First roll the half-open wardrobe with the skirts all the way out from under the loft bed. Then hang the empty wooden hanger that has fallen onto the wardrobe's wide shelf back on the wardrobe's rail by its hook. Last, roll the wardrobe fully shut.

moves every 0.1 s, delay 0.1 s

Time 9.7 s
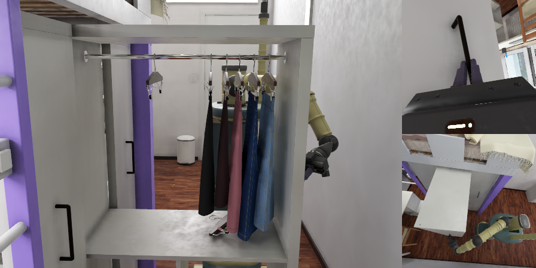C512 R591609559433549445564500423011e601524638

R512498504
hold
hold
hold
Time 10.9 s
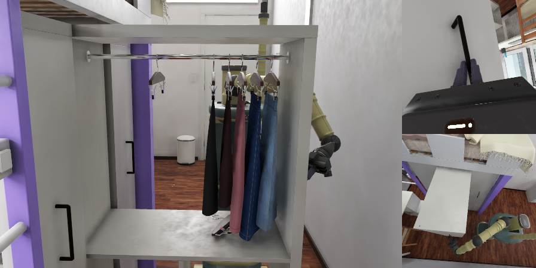C512 R593609559433549445564500423011e602526638

R517498503
R519498503
R521498503
R502500501500500500500
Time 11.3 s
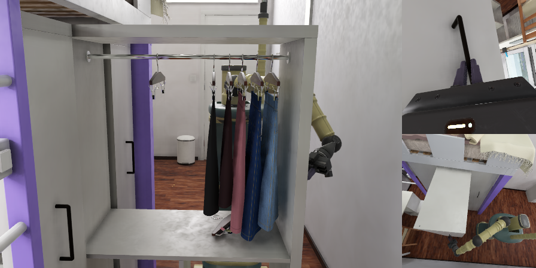C512 R593609559432549446563501422011e602527638

hold
hold
hold
hold
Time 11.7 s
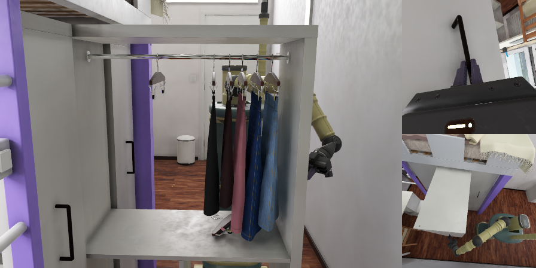C512 R593609559432549446563501422011e601527638

R503500501
R503500501500499500525
R502500500
R501500500
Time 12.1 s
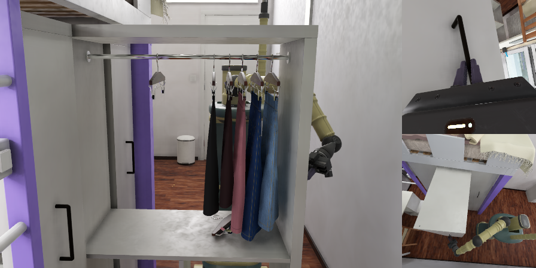C512 R593609559432549445563500422021e601527638

hold
R501498502
R507495506
R517490512500500500504
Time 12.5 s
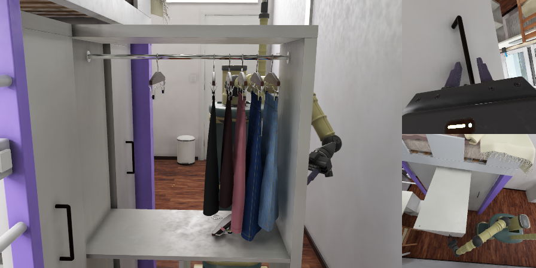C512 R594609560432549445563501423036e602526638

R524486518
R522489528501499499504
R514497540502498498500
R504504547502497498503
